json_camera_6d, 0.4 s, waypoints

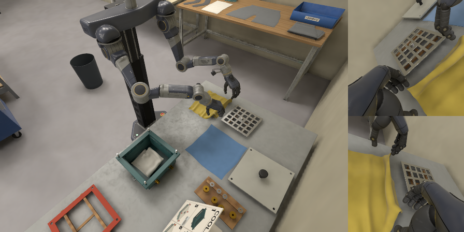R 250 -19 1135, 6 64 76, 99 -15 5, 48, tips 15 15 124, 21 78 125, 4 78 125, -13 79 121, -28 81 109. L 378 -145 1236, 7 67 74, -57 -58 58, 48, tips 15 -15 124, 21 -78 126, 4 -78 125, -12 -79 122, -28 -81 110. Base. Camera 916, -5 -65 -76
{"right": {"position": [0.250, -0.019, 1.135], "rotation": [-0.147, -0.751, 0.644, 0.987, -0.149, 0.052], "gripper": 0.048, "thumb": [0.015, 0.015, 0.124], "index": [0.021, 0.078, 0.125], "middle": [0.004, 0.078, 0.125], "ring": [-0.013, 0.079, 0.121], "little": [-0.028, 0.081, 0.109]}, "left": {"position": [0.378, -0.145, 1.236], "rotation": [-0.819, 0.464, -0.338, -0.569, -0.579, 0.583], "gripper": 0.048, "thumb": [0.015, -0.015, 0.124], "index": [0.021, -0.078, 0.126], "middle": [0.004, -0.078, 0.125], "ring": [-0.012, -0.079, 0.122], "little": [-0.028, -0.081, 0.110]}, "base": [0.000, 0.000, 0.000]}

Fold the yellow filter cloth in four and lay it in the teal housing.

{"right": {"position": [0.193, -0.065, 1.147], "rotation": [0.288, -0.739, 0.609, 0.956, 0.191, -0.221], "gripper": 0.048, "thumb": [0.015, 0.015, 0.124], "index": [0.021, 0.078, 0.125], "middle": [0.004, 0.079, 0.125], "ring": [-0.012, 0.080, 0.122], "little": [-0.027, 0.081, 0.109]}, "left": {"position": [0.331, -0.191, 1.244], "rotation": [-0.823, 0.461, -0.332, -0.565, -0.598, 0.568], "gripper": 0.048, "thumb": [0.015, -0.015, 0.124], "index": [0.021, -0.078, 0.125], "middle": [0.004, -0.078, 0.125], "ring": [-0.013, -0.079, 0.121], "little": [-0.028, -0.081, 0.110]}, "base": [0.000, 0.000, 0.000]}
